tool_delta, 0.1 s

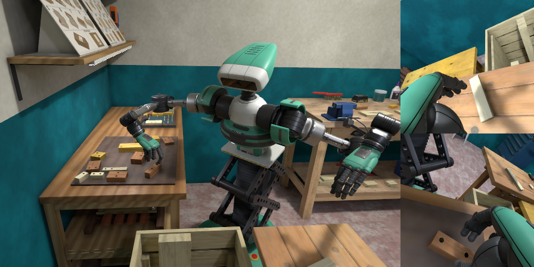R -204 578 1066, 1 100 2, 93 0 -37, 36, tips 15 21 124, 24 73 125, 6 73 126, -10 40 66, -21 39 60. L 470 449 687, -1 100 -1, 85 1 53, 96, tips 15 12 123, 21 -106 124, 4 -106 125, -13 -107 122, -28 -104 102. Base. Camera 649, 1 38 92, 100 -3 0

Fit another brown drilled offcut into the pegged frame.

R492505507500499498501t500500500r500500500l500500500 L500500500 B500500500
